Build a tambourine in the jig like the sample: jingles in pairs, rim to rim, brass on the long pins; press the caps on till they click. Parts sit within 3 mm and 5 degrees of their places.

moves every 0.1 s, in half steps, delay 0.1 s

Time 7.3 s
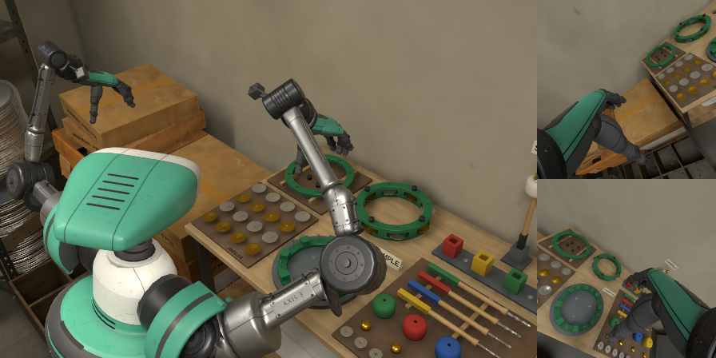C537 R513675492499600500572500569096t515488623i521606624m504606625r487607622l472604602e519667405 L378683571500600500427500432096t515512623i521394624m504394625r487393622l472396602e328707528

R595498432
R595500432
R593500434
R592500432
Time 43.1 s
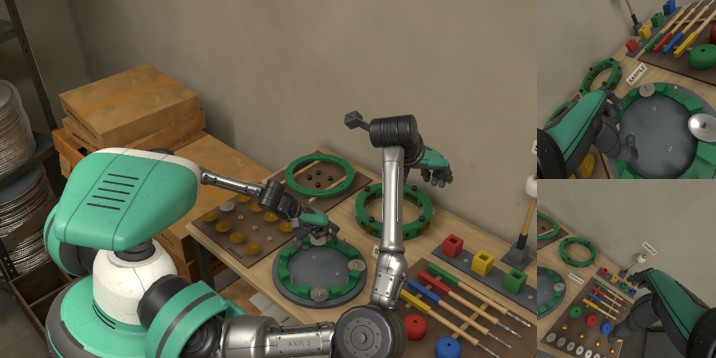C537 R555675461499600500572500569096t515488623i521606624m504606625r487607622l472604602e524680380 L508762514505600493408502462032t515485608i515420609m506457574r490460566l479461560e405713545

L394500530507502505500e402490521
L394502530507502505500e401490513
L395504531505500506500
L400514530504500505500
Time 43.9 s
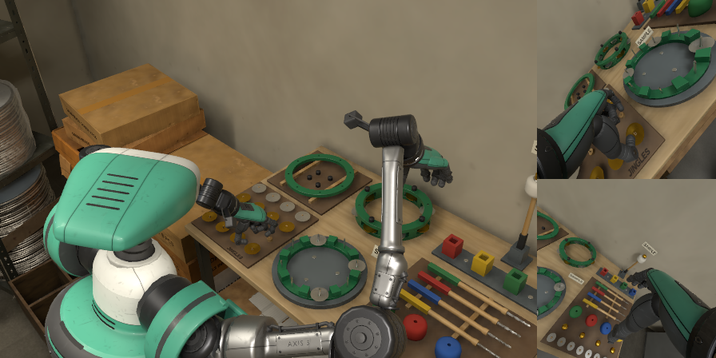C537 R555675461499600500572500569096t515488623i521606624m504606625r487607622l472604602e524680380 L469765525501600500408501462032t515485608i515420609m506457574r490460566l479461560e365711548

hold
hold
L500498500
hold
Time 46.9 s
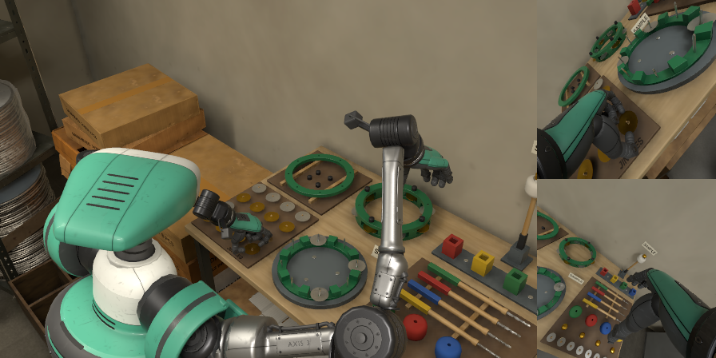C537 R555675461499600500573500569096t515488623i521606624m504606625r487607622l472604602e524680380 L465775526500600501408500462024t516480607i516427608m506456569r490460562l479461556e363714547

L500494500
L502484499
L504470499e503484503
L518452500e518480506
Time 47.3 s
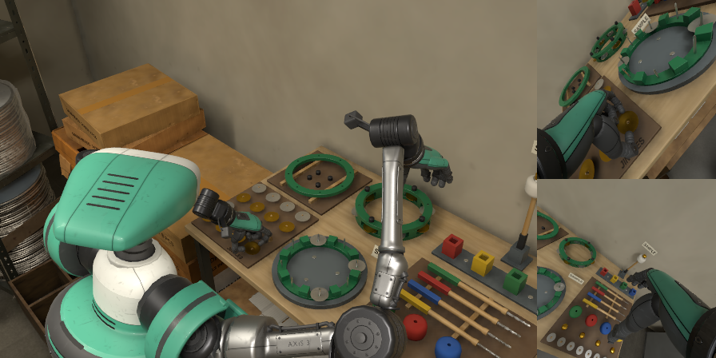C537 R555675461499600500573500569096t515488623i521606624m504606625r487607622l472604602e524680380 L465773526500600501408500462023t516480606i516427608m506456568r490459561l479460555e363714547

L540442498e540482510
L570454496
L593472495
L605488494
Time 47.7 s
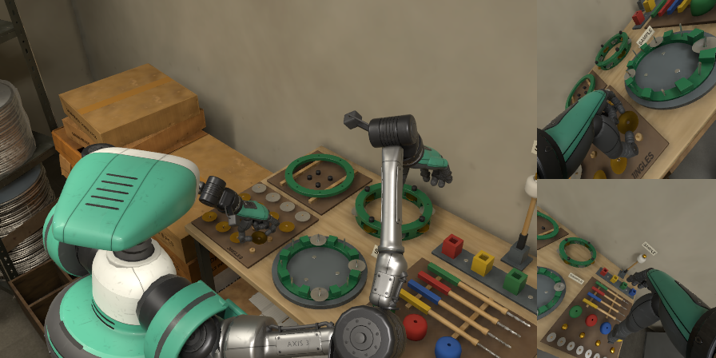C537 R555675461499600500573500569096t515488623i521606624m504606625r487607622l472604602e524680379 L471764526500600501407500462023t516480606i516427608m506456568r490459561l479460555e371711549

L608496494
L608498494e603502488
L607500496e599500481
L607500496e596500474
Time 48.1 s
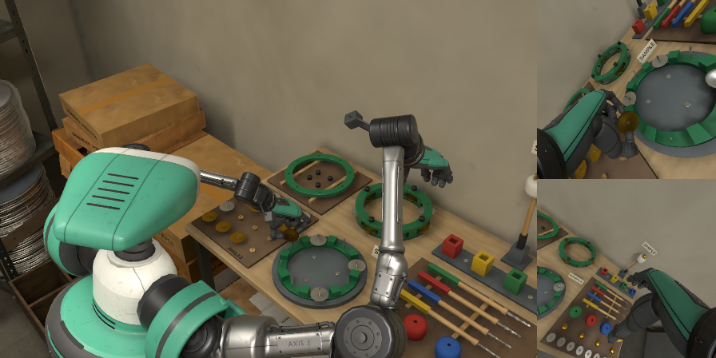C537 R555675461499600500573500569096t515488623i521606624m504606625r487607622l472604602e524680380 L493762525499600501407499462023t516480606i516427608m506456568r490459561l479460555e393712548

L605500494
L603500494
L595500495500500497500
L575500499
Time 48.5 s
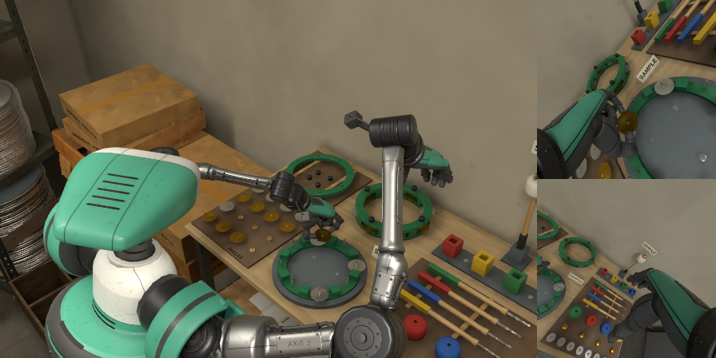C537 R555675461499600500573500569096t515488623i521606624m504606625r487607622l472604602e524680379 L517762524499600501407499462023t516480606i516427608m506456568r490459561l479460555e413712541

L551500501
L524502501
L508500501
hold
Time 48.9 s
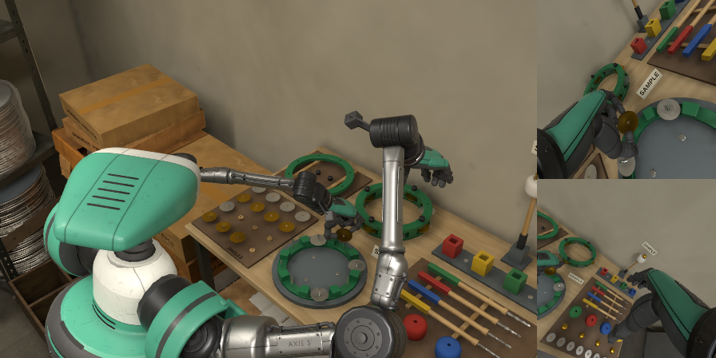C537 R555675461499600500573500569096t515488623i521606624m504606625r487607622l472604602e524680380 L529762523499600501407500462023t516480606i516427608m506456568r490459561l479460555e423713535

hold
L498502501488500492500
L498506504477500485500
L498512504481500487500
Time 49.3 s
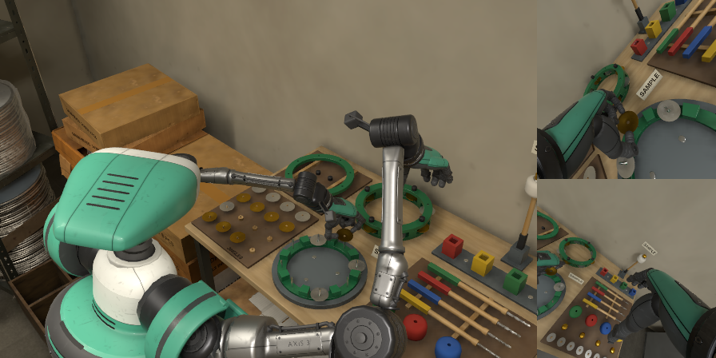C537 R555675461499600500573500569096t515488623i521606624m504606625r487607622l472604602e524680379 L530762523502600498407501462023t516480606i516427608m506456568r490459561l479460555e422713536

L500518503492500494500e491508505
L500528500
L500534500
L499538498
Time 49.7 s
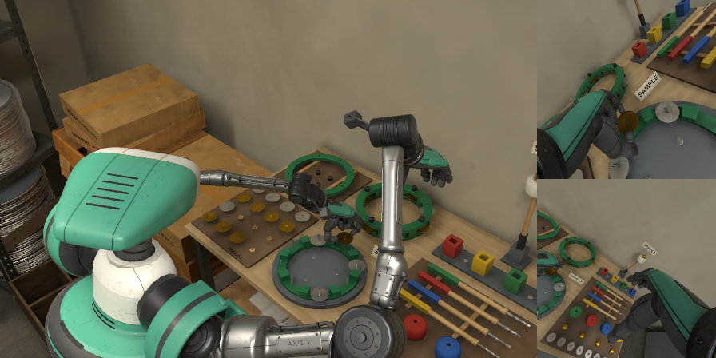C537 R555675461499600500572500569096t515488623i521606624m504606625r487607622l472604602e524680380 L530766524508599489407503462023t516480606i516427608m506456568r490459561l479460555e419716537

L500536500
L498524501
hold
hold
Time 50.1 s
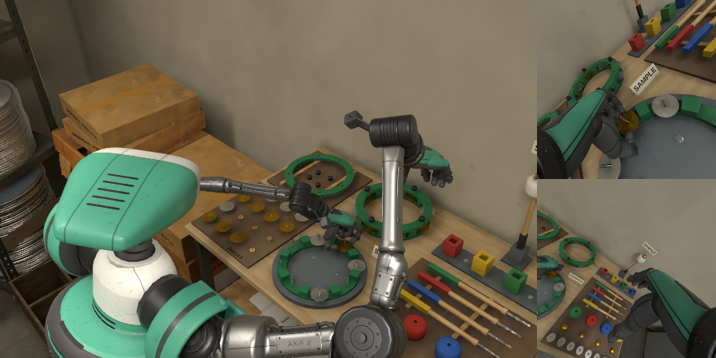C537 R555675461499600500573500569096t515488623i521606624m504606625r487607622l472604602e524680380 L530773524507599489408503462023t516480606i516427608m506456568r490459561l479460555e419720536

hold
hold
Lt499500500
Lt499500500i500501500
Lt500501500i500499500
